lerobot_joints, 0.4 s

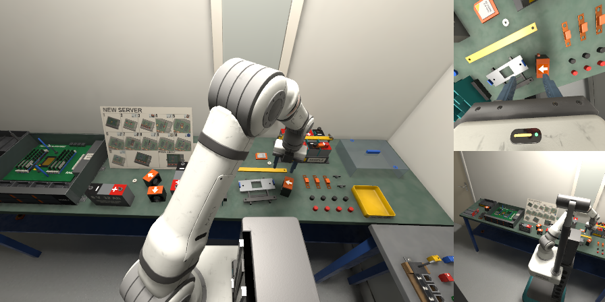R joints 131 34 98 0 49 -22, -305 -414 145, 1 0 -100, -94 34 -1, 56. Torso joints 555. Base. Head -90 46. Camera -77 69 737, 0 -70 -72, -100 0 0
{"j1.pos": 131.5, "j2.pos": 33.6, "j3.pos": 98.2, "j4.pos": 0.4, "j5.pos": 48.7, "j6.pos": -21.8, "grip.pos": 51, "t1.pos": 554.6, "forward.pos": 0.0, "left.pos": 0.0, "turn_left.pos": 0.0, "pan.pos": -89.9, "tilt.pos": 45.8}

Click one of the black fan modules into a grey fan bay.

{"j1.pos": 135.0, "j2.pos": 38.0, "j3.pos": 96.9, "j4.pos": -0.1, "j5.pos": 45.3, "j6.pos": -23.0, "grip.pos": 51, "t1.pos": 554.6, "forward.pos": -0.1, "left.pos": 0.1, "turn_left.pos": 0.0, "pan.pos": -89.9, "tilt.pos": 45.8}
